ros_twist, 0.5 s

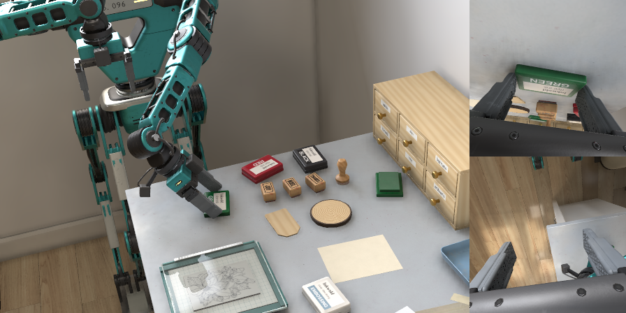R 384 -83 236, 0 0 -100, 0 100 0, 94. L 595 88 20, 15 60 -79, -97 24 0, 83. Camera 1862 -111 957, -82 17 -54, 26 96 -10

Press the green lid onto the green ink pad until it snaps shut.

right_twist: {linear: {x: 0.000, y: 0.000, z: 0.000}, angular: {x: 0.00, y: 0.00, z: 0.00}}
right_gripper: {position: 0.094}
left_twist: {linear: {x: 0.003, y: 0.010, z: 0.047}, angular: {x: 0.00, y: 0.00, z: -0.02}}
left_gripper: {position: 0.066}
